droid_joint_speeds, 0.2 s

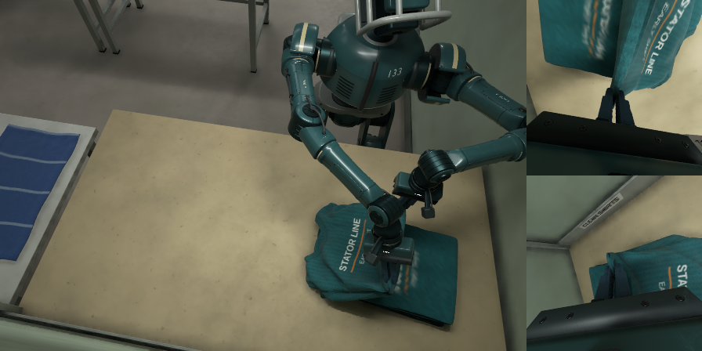R joints 100 -9 -100 40 -85 56 63, 663 119 1023, 48 33 -81, -9 -90 -42, 6. L joints 109 38 -98 102 -75 91 57, 448 150 1025, 1 1 -100, -9 -100 -1, 7. Torso joints 364. Base. Camera 923 -162 1934, -47 -9 -88, -20 98 1

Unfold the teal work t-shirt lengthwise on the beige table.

[-0.01, -0.04, 0.00, -0.06, 0.00, 0.00, -0.02, 1.00, -0.01, 0.01, 0.00, 0.00, -0.01, 0.00, -0.01, 1.00, 0.000, 0.000, 0.000, 0.00]
